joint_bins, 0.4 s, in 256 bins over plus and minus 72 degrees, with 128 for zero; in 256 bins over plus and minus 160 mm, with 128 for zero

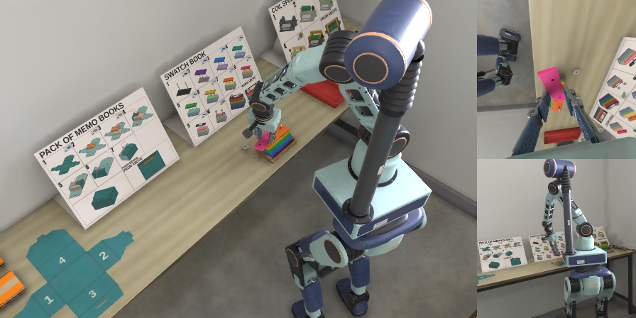R joints -90 27 -51 131 1 29 94, 352 194 144, 27 -22 -94, 77 63 7, 33. Torso joints 384. Base. Camera -588 758 1292, 59 -29 -76, -45 -89 -1

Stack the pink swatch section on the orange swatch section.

130 153 122 122 131 140 146 41 128 128 128 128
